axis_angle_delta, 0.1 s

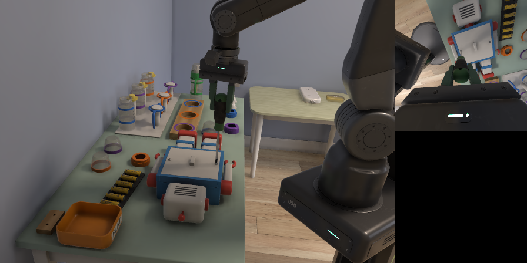R 277 -267 253, 0 0 -100, 63 -78 0, 31. Base. Camera 776 386 585, -49 -75 -45, -85 53 4

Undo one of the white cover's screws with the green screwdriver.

position: 0.1 0.0 -0.4; rotation: -0.02 0.00 1.00 28.5; gripper: 2.1
base: 0.0 0.0 0.0
